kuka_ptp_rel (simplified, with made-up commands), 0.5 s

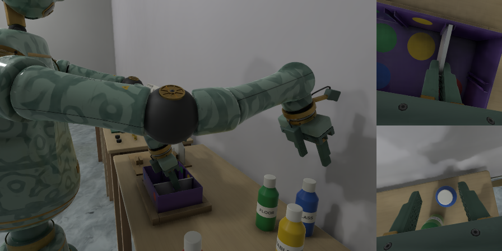R joints 82 33 -59 51 -145 85 -11, 712 -352 218, 50 0 -87, 1 -100 1, 56. L joints 85 -6 -107 85 -147 91 73, 434 -96 61, 34 0 -94, 0 -100 0, 4. Torso joints 376. Base. Camera 213 -737 438, 37 89 -26, 93 -38 1

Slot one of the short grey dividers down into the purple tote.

R: PTP_REL {A1 0.21, A2 -0.59, A3 0.07, A4 -1.39, A5 0.21, A6 -0.34, A7 -0.62}
L: PTP_REL {A1 -2.13, A2 -0.51, A3 -0.85, A4 -2.70, A5 -0.64, A6 -1.93, A7 -0.22}
L: GRIP(0.0)
